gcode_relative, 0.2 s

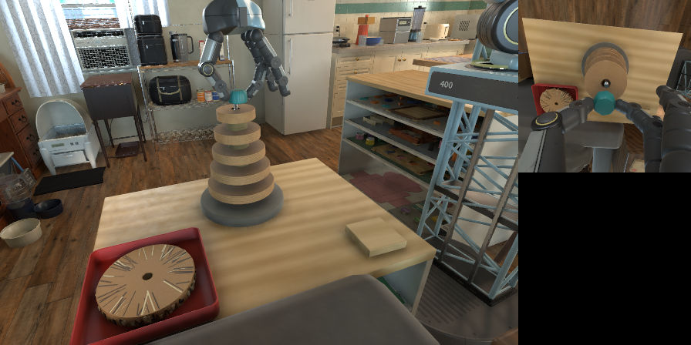R 754 -116 302, 0 1 -100, -100 4 0, 32, tips 0 -29 175, 30 96 176, 0 26 177, -30 97 176. Base. Camera 962 481 431, -34 -82 -46, -91 40 -3

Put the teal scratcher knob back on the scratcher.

G91 G1 X2.3 Y-0.6 Z-0.2 A-0.1 B0.0 C-5.2 S17.2
